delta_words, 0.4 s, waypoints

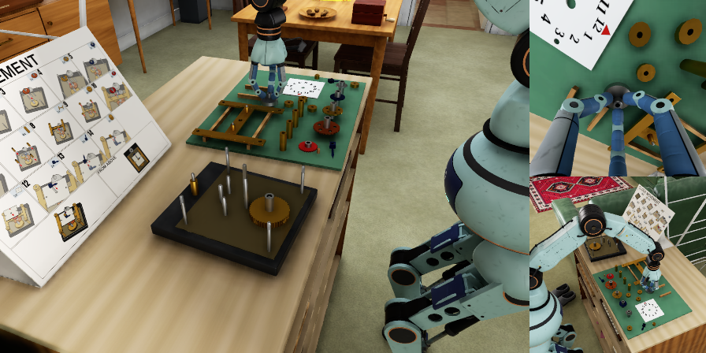R 8 462 976, 0 100 0, -22 0 -98, 18, tips 0 -17 147, 15 9 147, -15 9 146. Base. Camera 500, -1 61 79, 100 1 0

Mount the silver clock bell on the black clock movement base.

R down 1 tipaway 0 close 12t500507498i493496497m506496497
